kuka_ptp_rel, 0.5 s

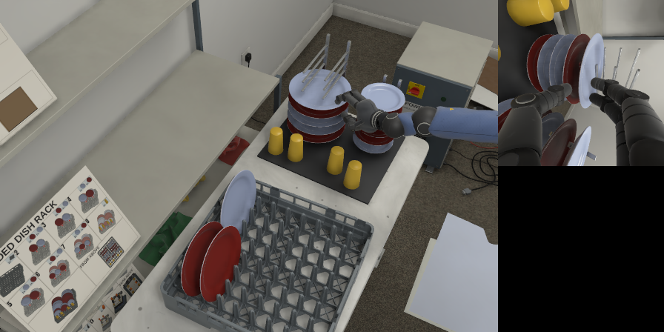R joints 69 70 -86 97 -11 -39 99, 969 -603 969, 88 -20 -44, 43 -10 90, 32, tips 0 -28 177, 15 26 178, -15 27 178. Torso joints 720. Base. Camera 168 545 2219, 50 -43 -75, -67 -74 -1

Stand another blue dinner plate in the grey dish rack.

PTP_REL {A1 -0.14, A2 -0.80, A3 0.15, A4 -1.37, A5 0.12, A6 0.55, A7 -0.26}
GRIP(22.5)
SET_thumb({thumb_x 0.0, thumb_y 4.5, thumb_z 0.5})
SET_index({index_x 0.0, index_y -4.7, index_z -0.1})
SET_middle({middle_x 0.0, middle_y -5.1, middle_z 0.0})
